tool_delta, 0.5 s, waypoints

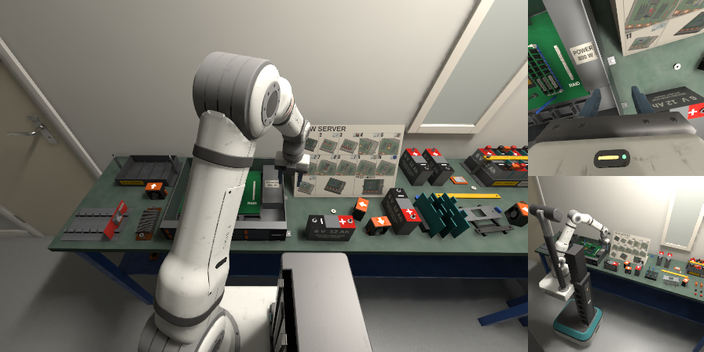R 93 591 545, 0 100 0, 98 0 -19, 56. Base. Head -90 46. Camera 737, 0 72 70, 100 0 0

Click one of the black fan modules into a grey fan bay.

R500500500 B464500500
